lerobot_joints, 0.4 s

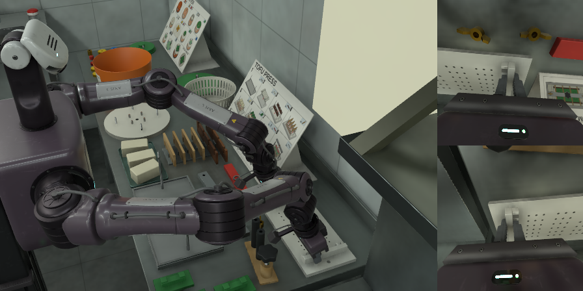R joints 100 31 -123 71 -53 4 134, 656 -241 27, 29 -1 -96, 1 100 -1, 13. L joints 94 -4 -119 49 -60 7 149, 658 -2 27, 29 0 -96, 1 100 0, 13. Torso joints 722. Base. Camera 127 -958 1008, 28 77 -58, 93 -36 -2
{"right_j1.pos": 99.6, "right_j2.pos": 31.2, "right_j3.pos": -122.9, "right_j4.pos": 71.4, "right_j5.pos": -53.1, "right_j6.pos": 4.3, "right_j7.pos": 133.9, "right_grip.pos": 12, "left_j1.pos": 94.1, "left_j2.pos": -4.2, "left_j3.pos": -119.3, "left_j4.pos": 49.5, "left_j5.pos": -59.6, "left_j6.pos": 7.3, "left_j7.pos": 148.7, "left_grip.pos": 11, "t1.pos": 722.4, "forward.pos": 0.0, "left.pos": 0.0, "turn_left.pos": 0.0}

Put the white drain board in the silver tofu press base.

{"right_j1.pos": 101.5, "right_j2.pos": 31.7, "right_j3.pos": -123.1, "right_j4.pos": 72.5, "right_j5.pos": -54.1, "right_j6.pos": 5.0, "right_j7.pos": 134.3, "right_grip.pos": 0, "left_j1.pos": 96.0, "left_j2.pos": -3.6, "left_j3.pos": -119.2, "left_j4.pos": 51.2, "left_j5.pos": -60.4, "left_j6.pos": 8.1, "left_j7.pos": 149.6, "left_grip.pos": 0, "t1.pos": 722.2, "forward.pos": 0.0, "left.pos": 0.0, "turn_left.pos": 0.0}
